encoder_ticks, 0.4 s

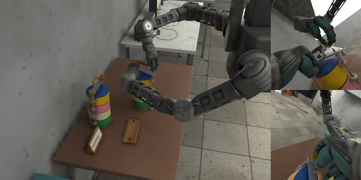R joints 80 59 -85 105 119 -74 -71, 447 -190 298, 0 0 -100, -35 94 0, 19, tips 15 29 124, 24 63 125, 6 64 125, -10 43 56. L joints 46 -1 -48 58 107 -58 -79, 535 -197 249, -7 -67 -74, 7 74 -67, 0, tips 14 -40 120, 24 -48 125, 5 -48 124, -10 -42 58. Torso joints 408. Base. Camera 430 1193 1125, 7 -81 -58, -100 -8 -1
2957,2722,1082,3240,3399,1210,1240,19,15,29,124,24,63,125,6,64,125,-10,43,56,2575,2038,1504,2707,3266,1392,1149,0,14,-40,120,24,-48,125,5,-48,124,-10,-42,58,408,0,0,2048

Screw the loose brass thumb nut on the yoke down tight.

2955,2721,1081,3240,3397,1212,1239,5,16,42,121,23,58,123,6,56,123,-10,42,57,2576,2038,1504,2707,3265,1393,1150,0,17,-54,115,22,-42,122,4,-43,121,-10,-43,56,408,0,0,2048
